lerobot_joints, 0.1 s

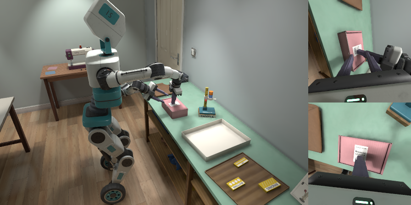R joints 104 20 -124 79 -56 55 36, 523 -63 86, -3 26 -97, 13 -96 -26, 0. L joints 26 -13 -66 104 -36 -106 150, 454 -69 134, 81 12 -57, 57 9 82, 50. Torso joints 324. Base. Camera 87 -1450 896, 18 85 -49, 98 -21 -2
{"right_j1.pos": 104.1, "right_j2.pos": 19.6, "right_j3.pos": -124.4, "right_j4.pos": 78.6, "right_j5.pos": -55.9, "right_j6.pos": 55.0, "right_j7.pos": 35.9, "right_grip.pos": 0, "left_j1.pos": 25.8, "left_j2.pos": -13.0, "left_j3.pos": -66.5, "left_j4.pos": 103.6, "left_j5.pos": -36.1, "left_j6.pos": -106.5, "left_j7.pos": 150.2, "left_grip.pos": 39, "t1.pos": 324.3, "forward.pos": 0.0, "left.pos": 0.0, "turn_left.pos": 0.0}

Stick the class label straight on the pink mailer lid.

{"right_j1.pos": 104.5, "right_j2.pos": 20.5, "right_j3.pos": -125.2, "right_j4.pos": 81.7, "right_j5.pos": -56.9, "right_j6.pos": 53.4, "right_j7.pos": 37.5, "right_grip.pos": 0, "left_j1.pos": 25.8, "left_j2.pos": -12.9, "left_j3.pos": -66.5, "left_j4.pos": 103.6, "left_j5.pos": -36.1, "left_j6.pos": -106.4, "left_j7.pos": 150.2, "left_grip.pos": 39, "t1.pos": 324.3, "forward.pos": 0.0, "left.pos": 0.0, "turn_left.pos": 0.0}
